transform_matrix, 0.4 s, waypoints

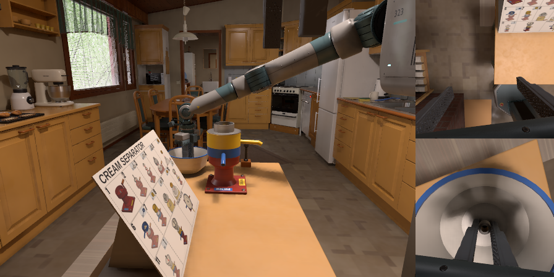R 697 -528 23, 0 0 -100, -61 -79 0, 24. L 554 320 494, 0 0 -100, 0 -100 0, 128. Base. Camera 674 667 449, -6 -97 -24, -100 6 -1
right matrix: 0.795 -0.607 -0.002 0.697 -0.607 -0.795 0.000 -0.528 -0.002 0.002 -1.000 0.023; gripper: 0.024
left matrix: 1.000 0.000 -0.002 0.554 0.000 -1.000 0.001 0.320 -0.002 -0.001 -1.000 0.494; gripper: 0.128
base: 0.000 0.000 0.000

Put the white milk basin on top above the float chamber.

right matrix: 0.795 -0.607 -0.002 0.697 -0.607 -0.795 -0.001 -0.527 -0.002 0.002 -1.000 0.066; gripper: 0.013
left matrix: 1.000 0.000 -0.002 0.554 0.000 -1.000 0.000 0.320 -0.002 0.000 -1.000 0.494
